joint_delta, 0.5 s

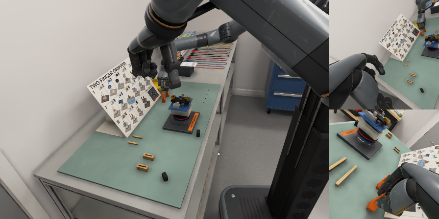R joints 22 49 -18 67 92 -74 -83, 542 -393 72, 1 3 -100, 28 96 4, 2, tips 17 35 123, 24 54 125, 6 54 124, -13 40 65. L joints 13 75 17 122 99 -87 -7, 483 317 463, 0 0 -100, -70 71 0, 32, tips 17 -13 109, 27 -79 110, 6 -44 75, -13 -40 67. Torso joints 836. Base. Camera 425 713 660, 11 -83 -55, -99 -7 -9

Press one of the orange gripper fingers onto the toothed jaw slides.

R491520512540505489528498t504530486i499482492m500487493r500500494 L499500501500500500500501t500501500i500500500m500500500r500500500 B500500500
